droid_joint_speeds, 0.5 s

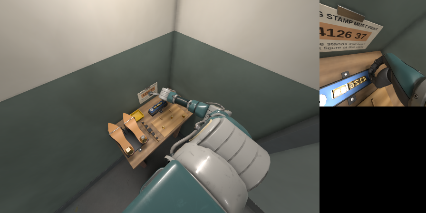R joints 7 48 -20 84 12 -60 71, 504 -451 868, 3 0 -100, 66 -75 2, 6, tips 8 37 122, 22 53 123, 7 63 124, -10 43 56, -22 42 51. Torso joints 870. Base. Head -42 55. Camera 106 -54 1580, 42 -38 -82, -67 -74 0

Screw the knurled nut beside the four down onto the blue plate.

[0.00, 0.00, 0.00, 0.00, 0.00, 0.00, 0.00, 0.62, -0.005, -0.070, 0.019, 0.003, 0.044, 0.008, 0.000, 0.040, 0.010, 0.001, -0.004, 0.016, 0.001, -0.006, 0.014, 0.000, 0.000, 0.000, 0.002, 0.00, 0.00]
